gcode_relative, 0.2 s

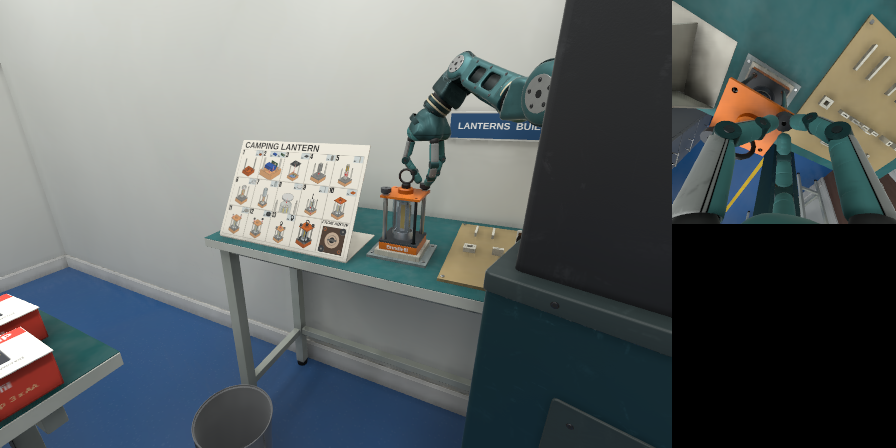R 312 444 183, 0 -1 -100, 31 -95 1, 17, tips 0 -16 152, 15 9 152, -15 8 153. Base. Camera -408 41 370, 66 66 -35, 70 -72 -2

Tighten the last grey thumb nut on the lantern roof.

G91 G1 X0.4 Y-0.2 Z-2.9 A0.5 B0.0 C14.9 S16.7
